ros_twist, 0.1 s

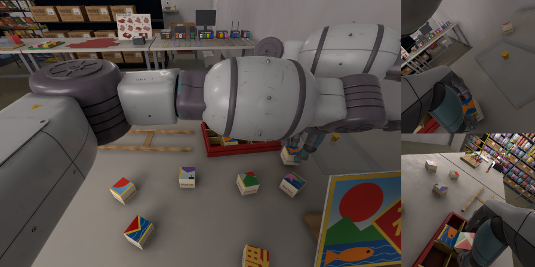R 694 -278 73, -2 -2 -100, 19 98 -2, 53, tips 22 21 154, 30 94 155, 6 94 155. L 521 -428 62, 0 0 -100, -91 42 0, 40, tips 21 -28 153, 30 -88 155, 6 -88 154. Base. Camera 268 -29 431, 73 -25 -63, -33 -94 0

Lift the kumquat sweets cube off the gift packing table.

right_twist: {linear: {x: -0.010, y: -0.194, z: 0.102}, angular: {x: 0.01, y: -0.01, z: -0.30}}
right_gripper: {position: 0.052}
right_thumb: {thumb_x: 0.000, thumb_y: 0.000, thumb_z: 0.000}
right_index: {index_x: 0.000, index_y: 0.000, index_z: 0.000}
right_middle: {middle_x: 0.000, middle_y: 0.000, middle_z: 0.000}
left_twist: {linear: {x: 0.069, y: 0.097, z: 0.172}, angular: {x: 0.03, y: 0.09, z: 0.09}}
left_gripper: {position: 0.025}
left_thumb: {thumb_x: 0.000, thumb_y: 0.000, thumb_z: 0.000}
left_index: {index_x: 0.000, index_y: 0.000, index_z: 0.000}
left_middle: {middle_x: 0.000, middle_y: 0.000, middle_z: 0.000}
cmd_vel: {linear: {x: 0.000, y: 0.000}, angular: {z: 0.00}}
